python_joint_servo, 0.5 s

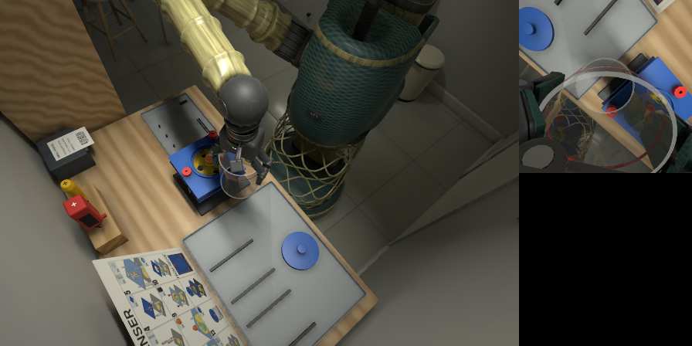R joints 135 29 71 104 128 86 54, 631 -9 253, 0 1 -100, 22 -97 -1, 101. Torso joints 472. Camera 916 192 879, -42 -22 -88, -60 80 9
arm.servo_j([2.349, 0.502, 1.234, 1.810, 2.240, 1.495, 0.942])
arm.gripper.move(0.101)
torso.move(0.472)

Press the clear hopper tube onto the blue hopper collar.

arm.servo_j([2.377, 0.696, 1.203, 1.899, 2.197, 1.566, 0.830])
arm.gripper.move(0.085)
